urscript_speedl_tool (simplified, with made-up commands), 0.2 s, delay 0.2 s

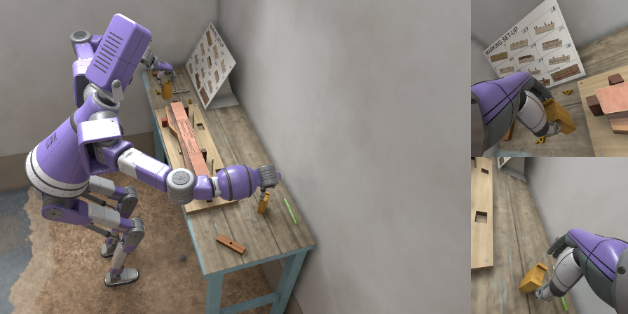R 206 1193 991, 0 100 0, 37 0 93, 70, tips 15 4 124, 23 89 125, 6 90 125, -10 40 66. L -258 1182 1635, 0 100 0, -78 0 -63, 43, tips 15 -18 124, 24 -75 126, 6 -75 125, -10 -41 59. Base. Camera 2107, 5 72 70, 100 -7 0

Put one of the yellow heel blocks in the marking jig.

right: speedl(in_tool([0.000, 0.000, 0.000, 0.00, 0.00, 0.00]), a=5)
right: rq_move(67)
right: set_thumb([0.000, 0.000, 0.000])
right: set_index([0.000, 0.000, 0.000])
right: set_middle([0.000, 0.000, 0.000])
right: set_ring([0.000, 0.000, 0.000])
left: speedl(in_tool([0.063, -0.012, -0.208, 0.02, 0.00, 0.49]), a=5)
left: rq_move(181)
left: set_thumb([0.000, 0.000, 0.000])
left: set_index([0.000, 0.000, 0.000])
left: set_middle([0.000, 0.000, 0.000])
left: set_ring([0.000, 0.000, 0.000])
set_base([0.000, 0.000, 0.00])
